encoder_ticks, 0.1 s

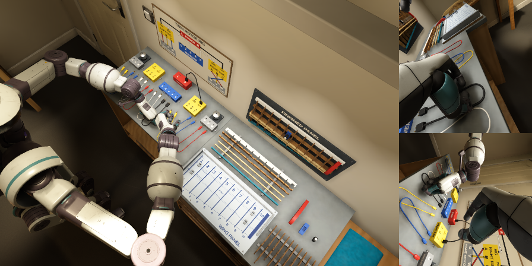R joints 106 80 -94 124 97 -18 -71, 662 -257 203, 74 11 -66, -2 99 15, 14, tips 21 34 154, 23 82 155, 9 54 93. L joints 86 33 -83 103 76 -51 -18, 620 -73 -14, 1 0 -100, -13 99 0, 6, tips 24 -39 133, 27 -77 134, 9 -54 93. Torso joints 468. Base. Camera 286 -821 1421, 30 31 -90, 70 -71 -1
3258,2961,981,3460,3150,1845,1238,14,21,34,154,23,82,155,9,54,93,3029,2426,1107,3219,2910,1468,1847,6,24,-39,133,27,-77,134,9,-54,93,468,0,0,2048

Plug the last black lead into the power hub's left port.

3258,2961,981,3460,3150,1844,1238,13,22,34,154,23,82,155,9,54,93,3027,2426,1105,3216,2908,1469,1844,1,24,-43,133,27,-73,135,9,-55,93,467,0,0,2048
